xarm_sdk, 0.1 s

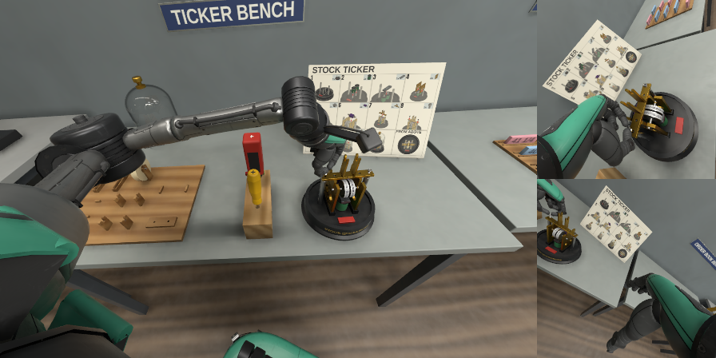R 417 -360 1098, 0 -1 -100, 94 35 0, 96, tips 15 -12 123, 21 106 124, 4 106 125, -13 107 122, -28 104 102. L 499 63 954, 0 0 -100, -95 31 0, 0, tips 18 -36 107, 19 -55 108, 7 -44 67, -10 -42 60, -22 -41 54. Base. Head 24 38. Camera 139 35 1283, 63 32 -71, 40 -92 -6
right.set_servo_cartesian([417.1, -359.9, 1097.6, -179.9, 0.3, 110.3])
right.set_gripper_position(850)
right.move_thumb(15.0, -12.0, 123.1)
right.move_index(21.1, 105.7, 124.2)
right.move_middle(4.0, 106.2, 125.3)
right.move_ring(-12.5, 106.7, 121.6)
right.move_little(-28.1, 104.4, 102.2)
left.set_servo_cartesian([498.9, 63.1, 953.6, 179.8, 0.0, -108.0])
left.set_gripper_position(0)
left.move_thumb(17.5, -35.8, 106.6)
left.move_index(19.2, -54.5, 108.1)
left.move_middle(6.7, -44.4, 67.1)
left.move_ring(-10.3, -41.9, 60.1)
left.move_little(-21.8, -40.7, 54.4)
base.move(0.0, 0.0, 0.0)
head.move(23.7, 38.3)

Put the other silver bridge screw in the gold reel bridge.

right.set_servo_cartesian([417.0, -359.9, 1097.6, -179.9, 0.3, 110.3])
right.move_thumb(14.9, -11.9, 123.1)
right.move_index(21.1, 105.6, 124.3)
right.move_middle(3.9, 106.2, 125.3)
left.set_servo_cartesian([495.8, 63.7, 950.3, 180.1, -0.3, -108.0])
left.move_thumb(17.6, -38.9, 105.3)
left.move_index(19.7, -51.6, 106.3)
left.move_middle(6.7, -44.4, 66.8)
left.move_ring(-10.4, -41.9, 60.2)
left.move_little(-21.4, -40.7, 54.5)
base.move(0.1, -0.2, 0.0)
